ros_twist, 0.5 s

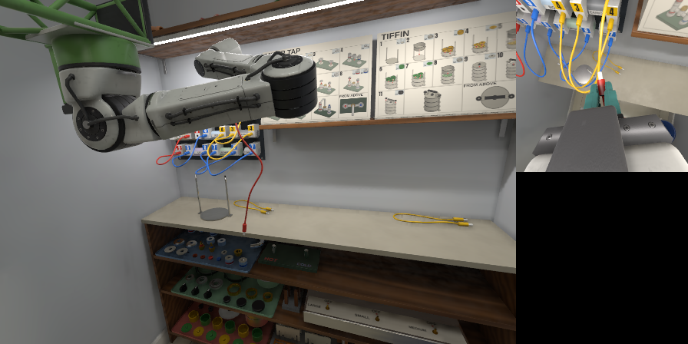R 762 -74 455, 54 22 -81, 37 -93 0, 14. Base. Camera -38 -463 476, 90 36 -26, 35 -93 -7

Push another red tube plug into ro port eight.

twist: {linear: {x: 0.000, y: 0.001, z: 0.000}, angular: {x: 0.00, y: 0.00, z: 0.00}}
gripper: {position: 0.000}
cmd_vel: {linear: {x: -0.019, y: 0.080}, angular: {z: -0.007}}
